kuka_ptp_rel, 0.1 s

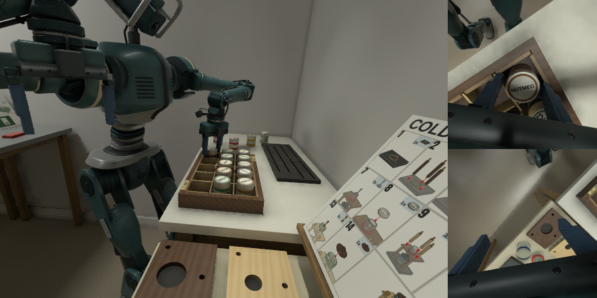R joints 119 93 -88 133 -68 114 -120, 258 -361 263, -1 0 -100, 26 97 0, 110. L joints 81 43 -96 135 83 -89 69, 267 138 69, -12 5 -99, 40 92 0, 60. Torso joints 426. Base. Camera 649 -575 347, -39 86 -32, 90 43 5

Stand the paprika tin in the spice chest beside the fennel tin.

R: PTP_REL {A1 0.00, A2 -0.06, A3 0.00, A4 0.01, A5 0.02, A6 -0.01, A7 0.06}
L: PTP_REL {A1 1.24, A2 1.05, A3 1.34, A4 0.44, A5 2.15, A6 -0.89, A7 -0.73}
L: GRIP(65.7)
